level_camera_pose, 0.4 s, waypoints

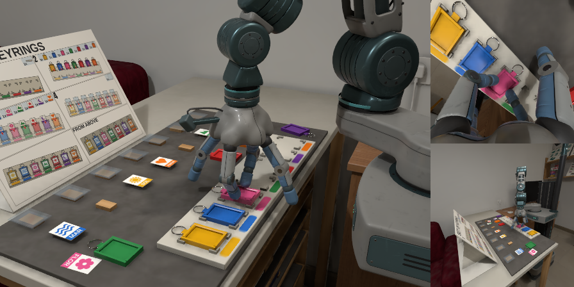R 47 388 709, 1 100 0, 45 -1 89, 26, tips 0 -22 156, 98 0 156, 0 23 156, -98 0 156. Camera 1276, 0 39 92, 100 0 0
R512597427501600500545499589026t500500500i500500500m500500500r500500500

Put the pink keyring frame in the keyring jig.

R512598427500600500545500589011t500510495m500482491r499500499
